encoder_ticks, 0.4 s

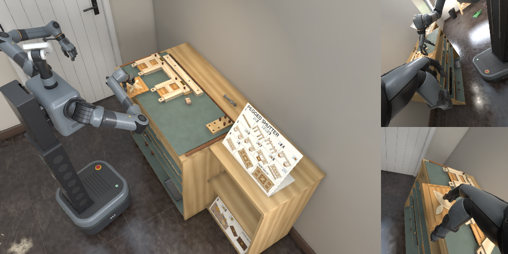R joints 46 38 -58 121 33 -77 48, 509 30 913, 0 -1 -100, 84 54 0, 93, tips 17 -9 123, 28 98 126, 6 103 125, -13 40 67. L joints 67 123 -94 99 -31 76 71, 368 452 1004, 0 0 -100, -17 99 0, 20, tips 17 -21 107, 26 -72 109, 6 -44 75, -13 -40 67. Torso joints 627. Base. Camera -308 -1322 2294, 47 45 -76, 69 -72 0
2566,2482,1393,3424,2427,1173,2590,93,17,-9,123,28,98,126,6,103,125,-13,40,67,2811,3452,982,3173,1701,2907,2858,20,17,-21,107,26,-72,109,6,-44,75,-13,-40,67,627,0,0,2048

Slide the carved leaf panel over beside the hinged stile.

2587,2492,1394,3414,2537,1258,2414,94,17,-9,122,28,102,124,6,103,125,-13,40,66,2811,3452,982,3173,1701,2908,2858,20,17,-21,107,26,-71,109,6,-43,74,-13,-41,67,627,0,0,2048
